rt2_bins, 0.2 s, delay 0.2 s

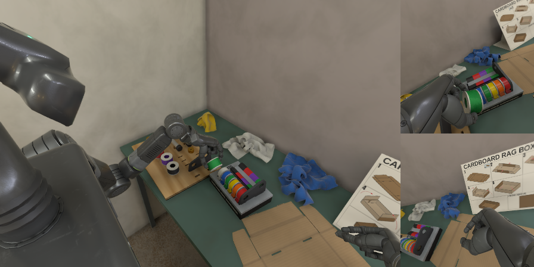R 519 -236 210, -5 78 -62, 95 -14 -26, 3, tips 15 33 124, 16 60 125, 6 44 74, -10 40 66, -21 39 60. L 460 210 160, 3 -27 -96, -99 11 -6, 33, tips 15 -14 124, 15 -80 125, 7 -45 63, -10 -43 56, -22 -42 51. Base. Camera 71 -235 741, 48 64 -60, 79 -61 -3

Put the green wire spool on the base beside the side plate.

0 128 128 128 128 128 128 246 128 128 128 128 128 128 128 128 128 128 128 128 128 128 128 156 97 119 94 127 123 207 128 128 128 128 128 128 128 128 128 128 128 128 128 128 128 128 128 128
